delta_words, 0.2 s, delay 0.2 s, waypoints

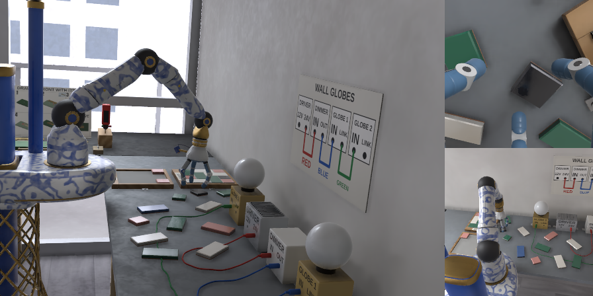R -71 586 1976, -9 99 -7, 75 12 65, 74, tips 0 -45 147, 39 22 146, -39 23 146. Base. Camera 638, 2 22 98, 100 -8 0

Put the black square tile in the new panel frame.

R right 5 down 11 near 3 cw 2 open 1t500501500i500500500m499501500 B499500500
